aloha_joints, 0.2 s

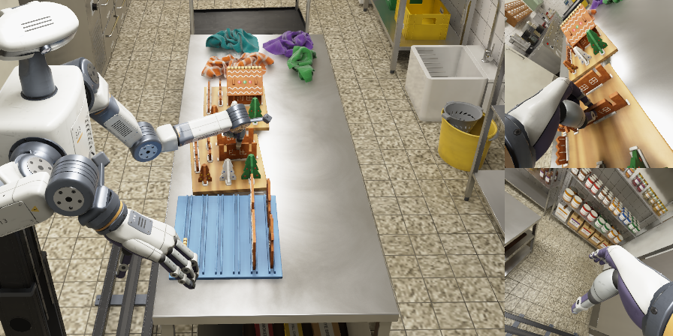R joints 52 117 -26 108 113 -74 5, 365 -507 1430, 0 0 -100, 100 0 0, 96, tips 15 -12 123, 21 106 124, 4 106 125, -13 107 122, -28 104 102. L joints 22 22 18 67 -27 -83 74, 490 614 933, -2 8 -100, 14 -99 -8, 0, tips 15 -36 124, 16 -56 126, 7 -45 63, -11 -43 56, -22 -42 51. Torso joints 898. Base. Camera 511 -1254 2189, 1 81 -59, 100 -1 1
[0.376, 0.384, 0.312, 1.162, -0.476, -1.446, 1.298, 0.00, 0.015, -0.036, 0.124, 0.016, -0.056, 0.126, 0.007, -0.045, 0.063, -0.011, -0.043, 0.056, -0.022, -0.042, 0.051, 0.909, 2.047, -0.460, 1.890, 1.971, -1.288, 0.089, 1.00, 0.015, -0.012, 0.123, 0.021, 0.106, 0.124, 0.004, 0.106, 0.125, -0.013, 0.107, 0.122, -0.028, 0.104, 0.102, 0.898, 0.000, 0.000, 0.000]

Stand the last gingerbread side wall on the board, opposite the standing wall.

[0.376, 0.384, 0.312, 1.163, -0.476, -1.447, 1.298, 0.03, 0.016, -0.032, 0.124, 0.016, -0.060, 0.126, 0.007, -0.045, 0.063, -0.011, -0.043, 0.056, -0.022, -0.042, 0.051, 0.909, 2.047, -0.460, 1.889, 1.971, -1.288, 0.089, 1.00, 0.015, -0.012, 0.123, 0.021, 0.106, 0.124, 0.004, 0.106, 0.125, -0.013, 0.107, 0.122, -0.028, 0.104, 0.102, 0.898, 0.000, 0.000, 0.000]
